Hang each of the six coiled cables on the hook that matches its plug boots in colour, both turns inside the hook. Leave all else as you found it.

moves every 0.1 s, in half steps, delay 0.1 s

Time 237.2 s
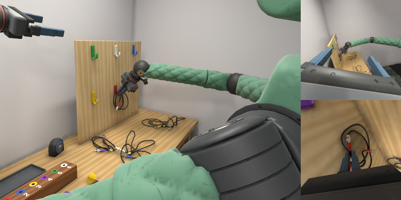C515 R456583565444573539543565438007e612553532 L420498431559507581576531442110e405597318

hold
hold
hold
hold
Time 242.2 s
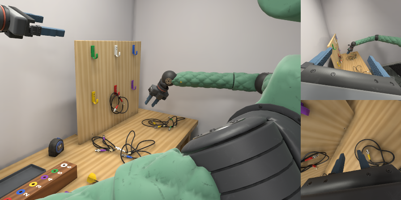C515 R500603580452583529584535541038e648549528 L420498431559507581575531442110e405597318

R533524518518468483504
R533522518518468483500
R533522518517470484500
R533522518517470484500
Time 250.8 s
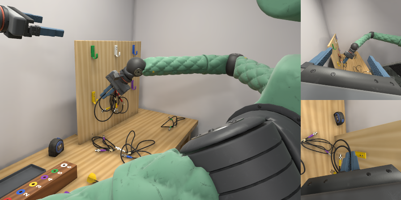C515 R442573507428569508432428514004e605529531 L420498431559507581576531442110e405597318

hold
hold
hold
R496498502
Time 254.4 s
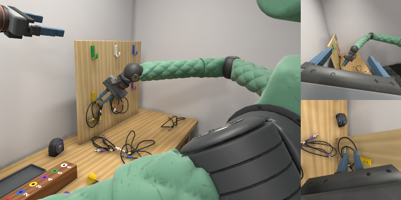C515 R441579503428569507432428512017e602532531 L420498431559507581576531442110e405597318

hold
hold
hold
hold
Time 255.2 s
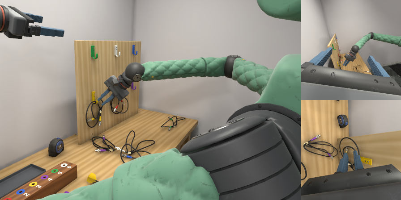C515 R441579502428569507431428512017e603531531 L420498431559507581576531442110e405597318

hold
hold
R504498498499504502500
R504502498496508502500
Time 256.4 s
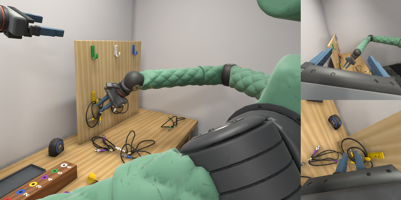C515 R440587500427566519450430551022e600543531 L420498431559507581576531442110e405597318

R500522496480534509500e479542496
R500520496480532509500
R500524496481532507500
R499520497481532507504
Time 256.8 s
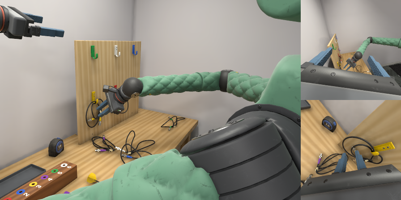C515 R440592500429565527469436570026e597551530 L420498431559507581576531442110e405597318

R500522496481534507500
R502520497481534507500
R501522494480534509500
R501524494480532509503
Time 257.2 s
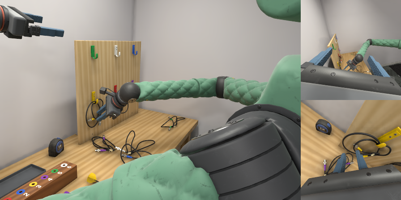C515 R439597499432565535491446584030e593560529 L420498431559507581576531442110e405597318

R503524495481532507500e476538490
R502520497481532507500e472536488
R500522496481534507500e471538487
R501524494480534509504e472544485
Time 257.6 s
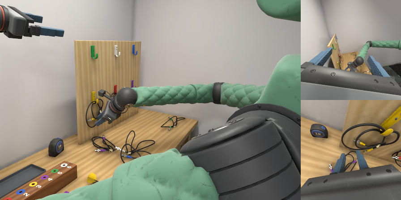C515 R439602498438567541514459590033e589567527 L420498431559507581576531442110e405597318

R500522496480534509500e472540485
R501522494481532507500
R501524494481532507500
R503524495481534507503
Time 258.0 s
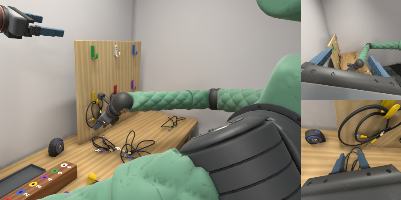C515 R439608497444569545538473589037e584575524 L420498431559507581576531442110e405597318

R501522494480534509500
R501522494480532509500
R503522495481532507500
R502522492481532507504
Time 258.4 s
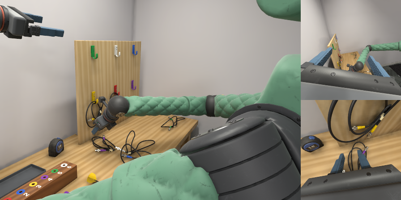C515 R439613496451573548559488580040e580583521 L420498431559507581576531442110e405597318

R502520492484530507500
R503518495487524506500
R502510497491518504500e485514491
R501504498493510503500e488508493
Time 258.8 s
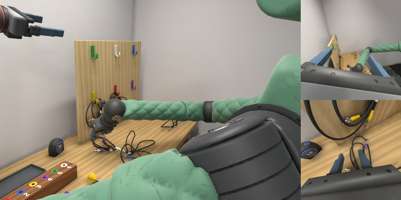C515 R439617495457576548573498568044e578588518 L420498431559507581576531442110e405597318

R501500498496506502500
hold
R503496499500500500500
hold
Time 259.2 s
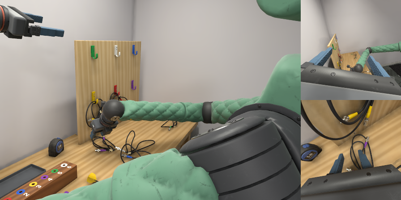C515 R438618494457576548575500567044e577589518 L420498431559507581576531442110e405597318

R502498501500500500497
R496506507
R489516514498502499486
R482528522498504499500
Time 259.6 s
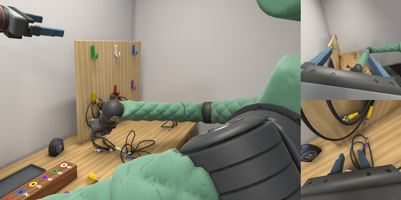C515 R437619496458577548575500566030e576589517 L420498431559507581576531442110e405597318

R478538524498504499500
R485542517
R495536509500502500500
R501526503
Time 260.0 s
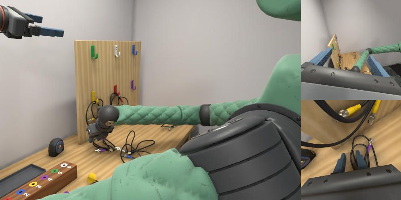C515 R434628500460578548576500564030e575593516 L420498431559507581576531442110e405597318

R502514501
hold
hold
R503498499500500500470
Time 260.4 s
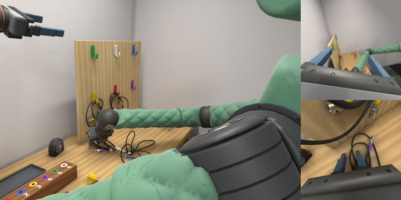C515 R433630500459577549577500564030e575594515 L420498431559507581576531442110e405597318

hold
hold
hold
hold
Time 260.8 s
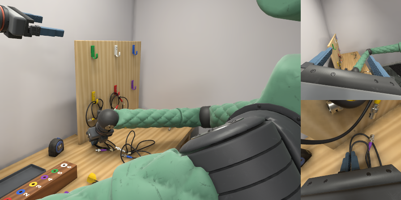C515 R433630500460577549577499564005e575594515 L420498431559507581576531442110e405597318

hold
R505492499
R510484499
R520470498499502502500
R533458497500504504500
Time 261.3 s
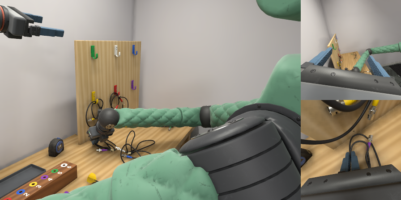C515 R435629500460577549577499564005e575593515 L420498431559507581576531442110e405597318

R548442494502508508500
R559428496503510511500e533482518
R562414498503512514500e535478519
R560404502503514514500e533476518
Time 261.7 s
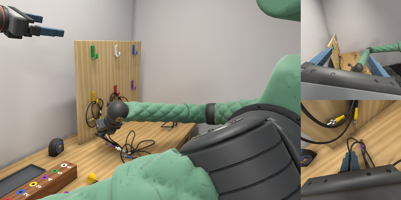C515 R446614499457573553581505559005e584589520 L420498431559507581576531442110e405597318

R558400505502516515500e528476515
R555400513502516515500e528476515
R552408527501516517500e534476516
R547422545498514518500
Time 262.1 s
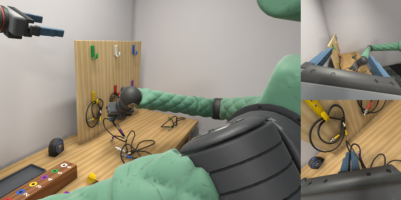C515 R457594501455567559586513550005e592583524 L420498431559507581576531442110e405597318

R544442567496512518500
R546458586494512522500
R544472600493512524500
R542476603493512524500e581502505
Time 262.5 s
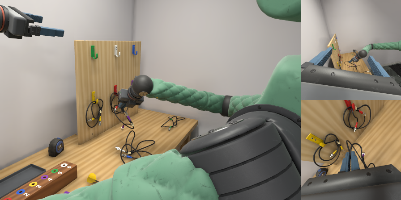C515 R466585518451563560587528541005e607582526 L420498431559507581576531442110e405597318

R542478608493512524500e578500503
R541478605494512522500e570500501
R544478604498516522500e560504497
R544478604501520522500e551504496
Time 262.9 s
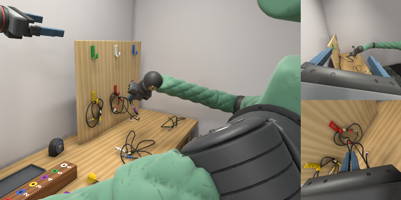C515 R475581540448558563585543531005e624581527 L420498431559507581576531442110e405597318

R542478601506524520500e534510495
R542478601509530520500e521508496
R542478596513532517500
R541478593516534517500e507500500
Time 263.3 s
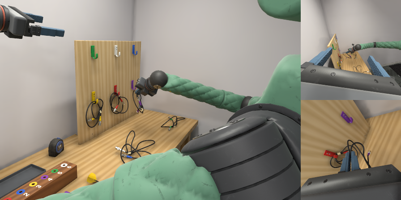C515 R483577561454547575583553517005e631582526 L420498431559507581576531442110e405598318

R532480574512528515500e507456511
R526482558509522512500e511412521
R522484544506516509500e505392522
R522488544506516509500e503390518
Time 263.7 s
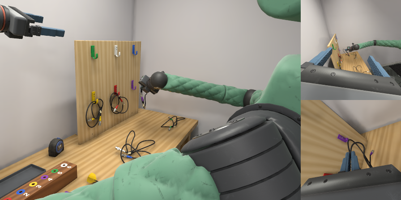C515 R488575574463538585580559508005e634573528 L420498431559507581576531442110e405597318

R516488543505516508500e489396514
R512488542505516508500e479402511
R507488542505516510500e467416508
R504488543505516510500e459424505 Le501502506
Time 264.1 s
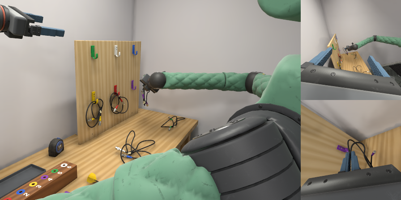C515 R492573584472531591576565501005e634546531 L420498431559507581576531442110e405597318

R493488542504518512500e441432504
R481488538506518513500e432452503
R477492526505514510500e435476503
R480494514503508507500e450492502
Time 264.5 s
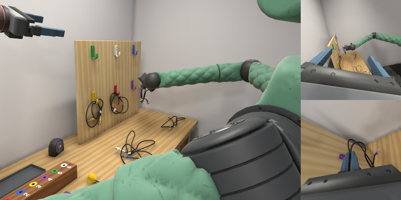C515 R489571593481526595570571495005e624534532 L420498431559507581575531442110e405597318

Re468504502
R498496499
hold
hold
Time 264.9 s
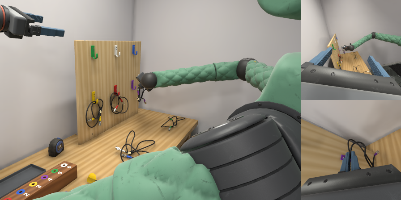C515 R487571593482525595570572495005e622534532 L421498431559507581575531442110e405597317

R501496498
hold
R499496497
hold
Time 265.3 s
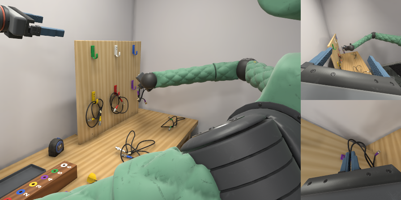C515 R487571593481525595570572495005e622534532 L420498431559507581576531442110e405597317

hold
R502496497
hold
hold
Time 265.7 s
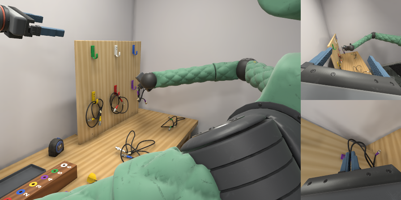C515 R487571593481525595570572495005e622534532 L420498431559507581576531442110e405597318

hold
hold
hold
R500496500
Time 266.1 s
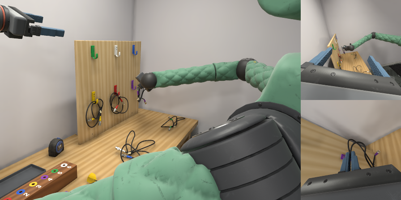C515 R487571593481525595570572495005e622534532 L420498431559507581576531442110e405597318

R495498501
R486500503499498502500
R475502506
R465502511500496500500e453502500
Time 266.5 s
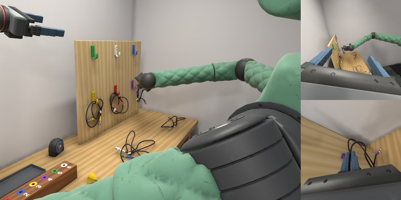C515 R484572594481526595569572495005e619535532 L420498431559507581576531442110e405597317

R458502512502496501500
R459500513502496501500
R466502510
R476504509
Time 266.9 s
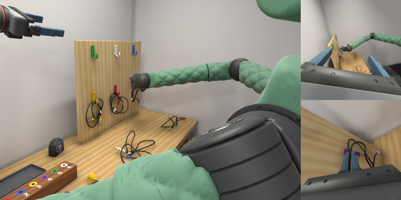C515 R475573597478525594569572497005e612535532 L420498431559507581576531442110e405597318

R485510502
R491518499e466506498
R497524498e473502498
R501524498e471502498
